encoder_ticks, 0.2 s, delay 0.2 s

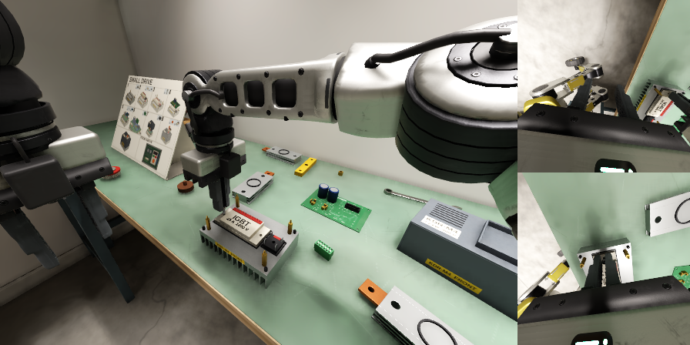R joints 116 -20 -110 52 -52 84 0, 431 154 73, 0 0 -100, 91 -42 0, 8. L joints 131 74 -91 135 -54 108 -48, 250 260 141, 0 0 -100, 91 -42 0, 42. Torso joints 229. Base. Camera 129 18 328, 85 17 -50, 19 -98 0
3372,1818,795,2637,1454,3007,2053,8,3535,2886,1013,3580,1435,3276,1498,42,229,0,0,2048

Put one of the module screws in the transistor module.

3365,1821,790,2646,1450,2997,2056,0,3535,2886,1013,3580,1435,3276,1498,42,229,0,0,2048
